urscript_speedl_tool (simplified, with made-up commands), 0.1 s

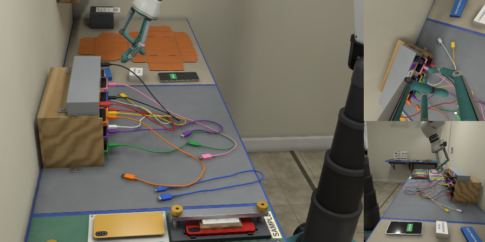R -154 535 1292, -45 89 -9, 89 45 4, 47, tips 0 53 154, 16 9 199, -15 9 200. Base. Camera 1596, 3 50 86, 100 -5 0

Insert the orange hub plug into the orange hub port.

speedl(in_tool([-0.186, 0.128, -0.014, 0.09, 0.13, 0.19]), a=5)
rq_move(187)
set_thumb([0.000, 0.000, 0.000])
set_index([0.000, 0.000, 0.000])
set_middle([0.000, 0.000, 0.000])
set_base([0.000, 0.000, 0.00])
